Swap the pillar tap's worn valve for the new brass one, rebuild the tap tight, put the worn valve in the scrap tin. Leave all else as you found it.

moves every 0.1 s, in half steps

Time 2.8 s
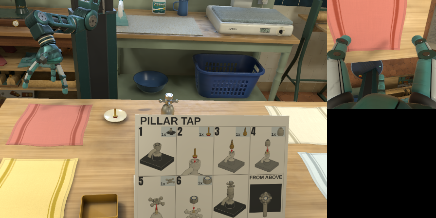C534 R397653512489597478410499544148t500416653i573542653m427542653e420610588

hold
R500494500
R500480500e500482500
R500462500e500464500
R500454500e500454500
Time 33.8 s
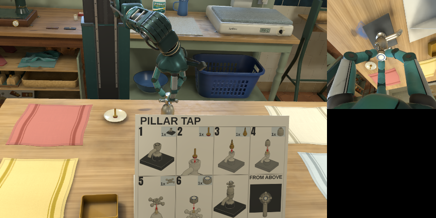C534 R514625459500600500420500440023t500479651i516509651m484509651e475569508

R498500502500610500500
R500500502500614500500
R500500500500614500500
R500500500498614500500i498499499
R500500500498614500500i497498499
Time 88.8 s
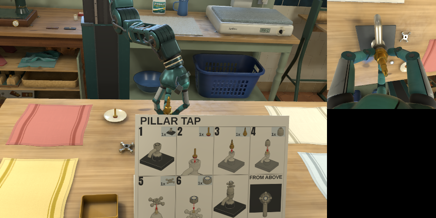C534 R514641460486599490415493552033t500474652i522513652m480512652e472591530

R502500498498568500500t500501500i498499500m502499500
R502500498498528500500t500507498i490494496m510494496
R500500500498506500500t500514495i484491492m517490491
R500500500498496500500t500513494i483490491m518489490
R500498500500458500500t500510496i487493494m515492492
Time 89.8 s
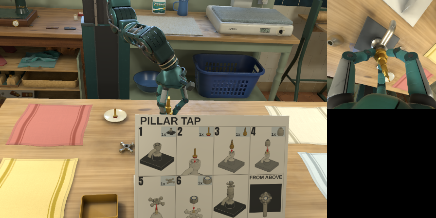C534 R513641459497598483403494479028t500476651i519511651m482511651e470589526

R498498500500388500500
R498498500500388500500
R498498500502392500500
R500498500502400500500t500509496i488493494m513493494
R500498502502432500500t500504499i495497498m505497498
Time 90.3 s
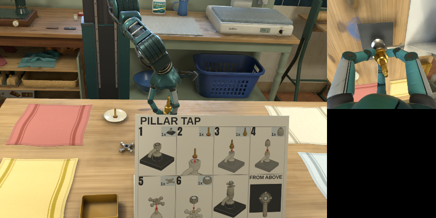C534 R513641459513598488459494409028t500476651i519511651m482511651e473574511

R500498504500474500500t500499500i501500500m499500500
R501498506500532502500
R503498506498580502500t500499500i501500500
R502500504498606500500
R502500504498610500500
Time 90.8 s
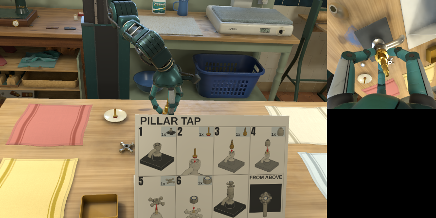C534 R514641460505598483421494439033t500475651i522513652m480512652e471581517

R502500502500610500500
R504502500500610498500t500501500i498499499
R504500498498610498500i497498499
R502500500498610500500
R502500500498612500500i497498499
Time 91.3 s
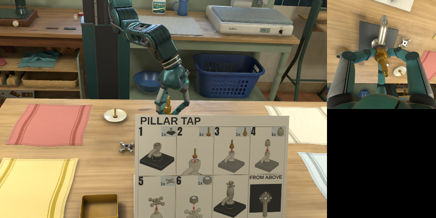C534 R514641460489599488406493532032t500475652i521512652m480511651e471590529

R502500498496606500500t500498501i501501501m500500501
R502498496496572500500t500501500i498499500m501499500
R500498496496532500500t500508497i491495496m509495496
R500500498498508500500t500514495i484490492m516491492
R500500500498498500500t500512495
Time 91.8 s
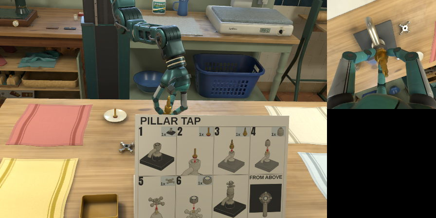C534 R514641460485599492428494569029t500476651i520512651m482511651e474590531

R498498502500462502500t500508497i489493495m511494495
R496498502500420502500
R496498502500396500500t500509496i488493494
R496498502500390500500t500511495i486492493m513492493
R496498500500388500500t500512495i484491492m515491492
